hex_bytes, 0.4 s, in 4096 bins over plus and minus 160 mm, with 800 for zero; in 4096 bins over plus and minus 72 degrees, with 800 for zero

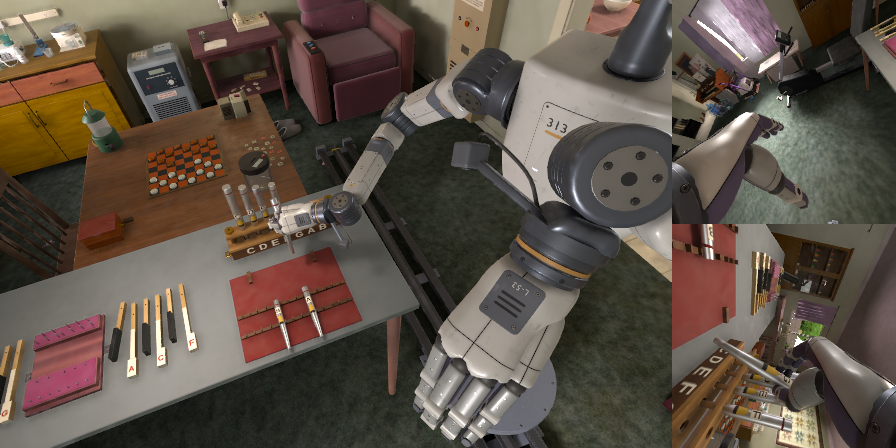R -239 821 776, -59 45 67, -79 -11 -61, 14, tips 15 31 124, 23 60 125, 6 61 125, -10 42 56, -22 42 51. L 91 400 161, 0 100 0, 74 0 67, 96, tips 15 12 123, 21 -106 124, 4 -106 125, -13 -107 122, -28 -104 102. Base. Camera 1816, -7 74 67, 100 10 0

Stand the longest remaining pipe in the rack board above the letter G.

5AA5629417E363F77EFFF800800800800800800800800800800800800800800800800800800800800800000800800800800800800800800800800800800800800800800800800
